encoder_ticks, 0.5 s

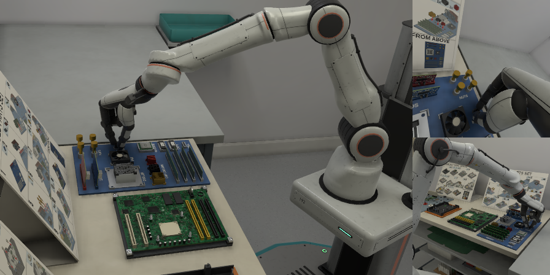R joints 34 24 95 -47 42 50, 587 -431 33, 0 1 -100, 34 -94 -1, 0, tips 22 52 177, 23 80 178, 9 65 89, -15 61 79, -31 60 72. Torso joints 357. Base. Camera 1209 690 791, -56 -66 -49, -80 60 11
2437,2317,3124,1512,2528,2614,0,22,52,177,23,80,178,9,65,89,-15,61,79,-31,60,72,357,0,0,2048

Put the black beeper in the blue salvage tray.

2437,2320,3128,1507,2521,2624,0,23,60,175,24,73,176,9,65,89,-15,61,79,-30,59,72,357,0,0,2048
